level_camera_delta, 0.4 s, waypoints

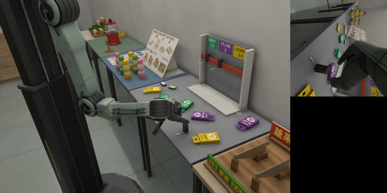R 114 624 894, 70 66 27, -36 0 93, 29, tips 19 22 148, 20 90 150, 8 52 90, -13 48 79. Base. Camera 715, -5 48 87, 100 10 0

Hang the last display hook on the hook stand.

R503511501500500500501t500500500i500499500m500501500r500500500 B500500500
